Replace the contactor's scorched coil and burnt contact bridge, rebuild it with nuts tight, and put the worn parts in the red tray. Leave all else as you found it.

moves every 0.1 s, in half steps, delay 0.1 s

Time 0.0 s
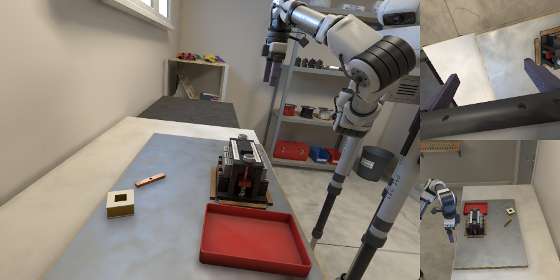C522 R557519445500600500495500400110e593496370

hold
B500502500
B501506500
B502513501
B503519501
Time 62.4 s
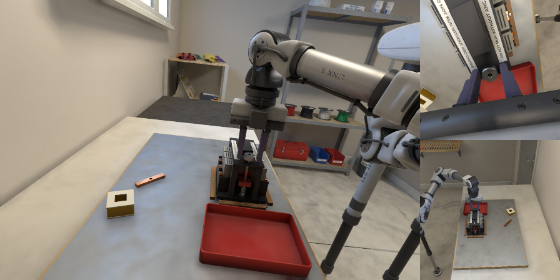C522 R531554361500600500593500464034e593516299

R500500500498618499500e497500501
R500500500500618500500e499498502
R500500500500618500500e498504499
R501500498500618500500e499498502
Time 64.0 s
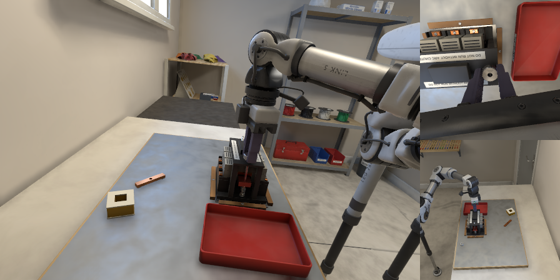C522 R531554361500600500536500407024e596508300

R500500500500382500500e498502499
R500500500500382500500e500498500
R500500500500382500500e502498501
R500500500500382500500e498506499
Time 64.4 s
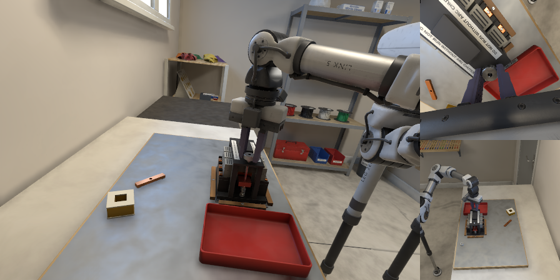C522 R531554361500600500591500458024e597507300

R500500500500382500500e502498501
R500500500500382500500e500498500
R500500500500382500500e496504498
R500500500500382500500e502496501
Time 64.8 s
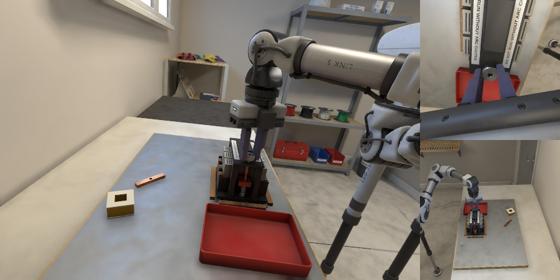C522 R531554361500600500585500553024e596508300

R500500500500382500500e502498501
R500500500500382500500e498504499
R500500500500382500500e500500500
R500500500500382500500e500500500
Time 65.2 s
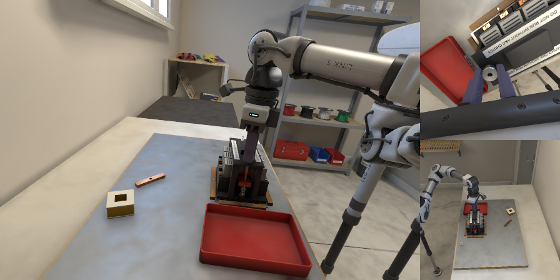C522 R531553361500600500524500597024e597507300

R500500500500382500500e500500500
R500500500500382500500e500500500
R500500500500382500500e500500500
R500500500500384500500e501496503
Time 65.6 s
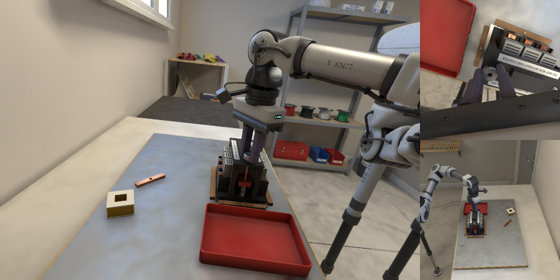C522 R531553361500600500440500580024e597507300

R500500500500384500500e497502501
R502500501500382500500e503490503
R500500500500390500500e501494503
R500498500500430500500
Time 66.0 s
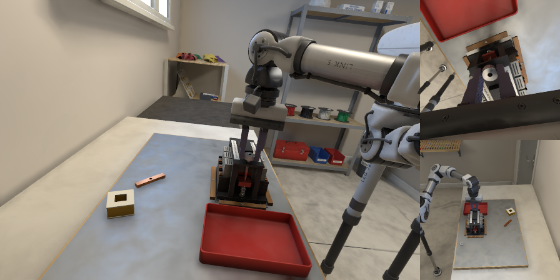C522 R531553361500600500400500495024e597506301

R500496500
R500496500
R500498500500500500500e496504500
Re496504500
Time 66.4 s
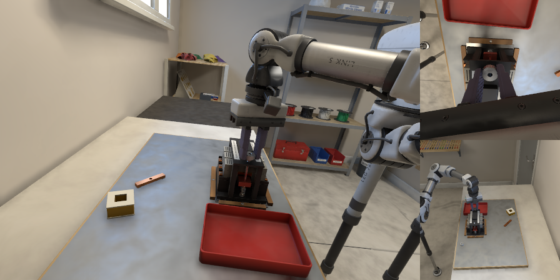C522 R531553361500600500403500474024e598506301

hold
R500496500
R500482500
R495468498500502500500
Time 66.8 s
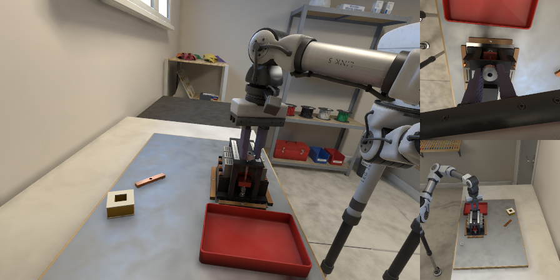C522 R531553361500600500403500474024e597506301

R472464485500508500500
R445466471500516500500
R422476459500522500500
R409486453499528502500
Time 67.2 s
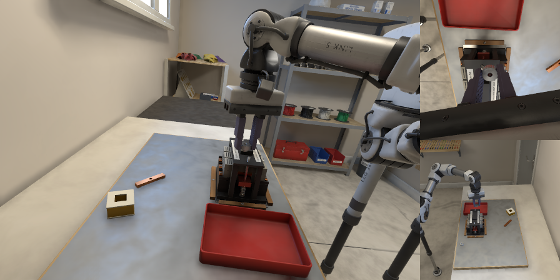C522 R523545356500600500402500482024e592505304

R404494451497532501500
R406500450497532501500
R416524456499532502500
R433552464499532502500e458546506
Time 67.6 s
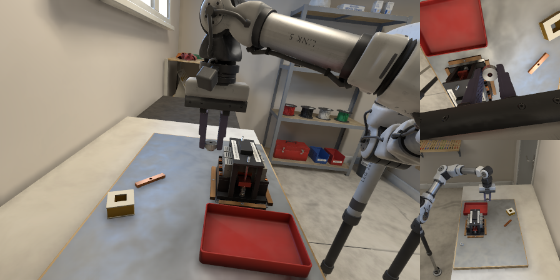C522 R503544346501600500400501505024e580509308

R452580474499532502500
R470600484499532502500
R484608491499530502500
R492604494500528500500
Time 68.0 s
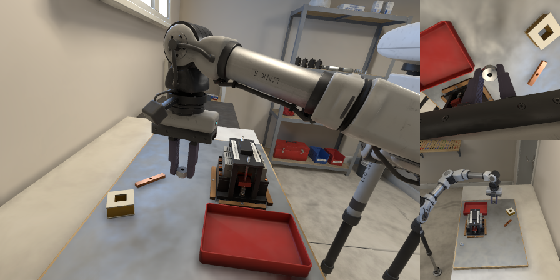C522 R494563341500600500404500529024e575521306

R496586498500522500500
R498564499500514500500
R500542500
R500528500500502500510
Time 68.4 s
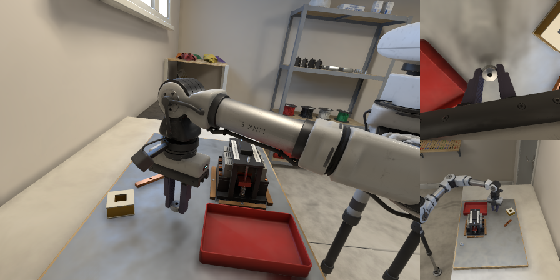C522 R493578340500600500409500542024e575528305

R500514500
hold
hold
hold
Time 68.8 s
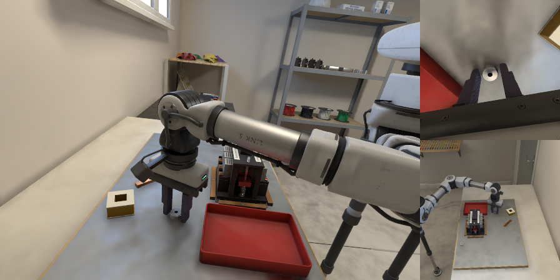C522 R493582340500600500410500543034e575530304

hold
R500484500
R500466500
R500444500
R502428501500502500540
